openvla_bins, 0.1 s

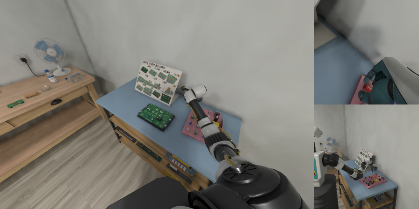R 287 -7 837, -1 73 68, 48 -60 65, 10, tips 15 29 125, 15 64 125, 6 44 75, -10 40 66, -21 39 60. Base. Head -26 41. Camera 636, 1 -73 -68

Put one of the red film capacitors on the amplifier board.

135 130 130 128 128 128 25 128 128 128 128 128 128 128 128 128 128 128 128 128 128 128 128 128 128 128 128
